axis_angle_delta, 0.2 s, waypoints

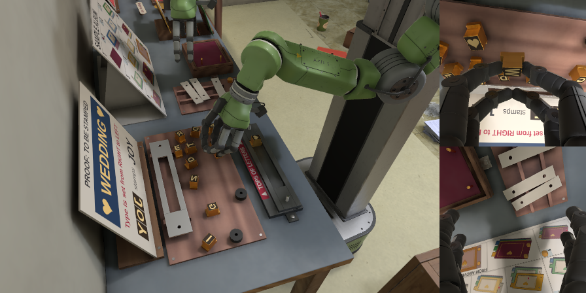R 460 -256 149, -1 0 -100, 42 91 0, 126, tips 18 -74 147, 18 74 147, -18 74 147, -18 -74 147. L 521 87 65, 46 -1 -89, 2 100 0, 17, tips 18 15 146, 18 -17 146, -18 -7 142, -18 6 142. Base. Camera 727 585 633, -28 -63 -72, -92 40 1

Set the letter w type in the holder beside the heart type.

right position: 0.1 0.0 0.0; rotation: 0.03 -0.18 0.98 0.6
left position: -2.6 -1.0 1.0; rotation: 0.12 0.24 -0.96 23.6; gripper: 0.1; thumb: 0.0 -2.2 -1.1; index: 0.0 3.1 -1.6; middle: 0.0 1.9 -1.0; ring: 0.0 -1.9 -1.0
base: -0.1 0.0 0.0
